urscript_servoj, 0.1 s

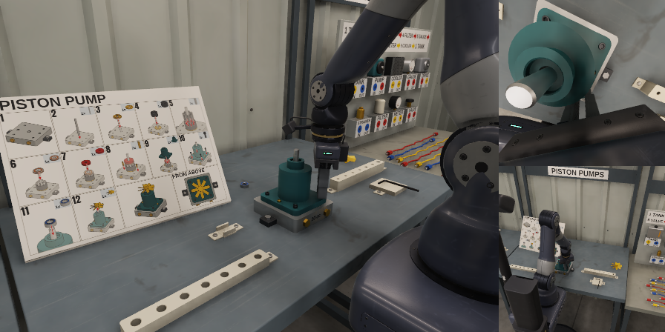R joints 7 24 118 0 38 134, 362 -37 55, 0 0 -100, 63 -77 0, 13. Torso joints 524. Base. Camera -19 519 352, 70 -62 -34, -66 -75 1
servoj([0.1229, 0.4244, 2.0597, 0.0012, 0.6604, 2.3327])
rq_move(224)
set_torso([0.524])
set_base([0.000, 0.000, 0.0000])

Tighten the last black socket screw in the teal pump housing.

servoj([0.1285, 0.4267, 2.0583, 0.0023, 0.6565, 1.8879])
set_base([0.000, 0.000, -0.0001])
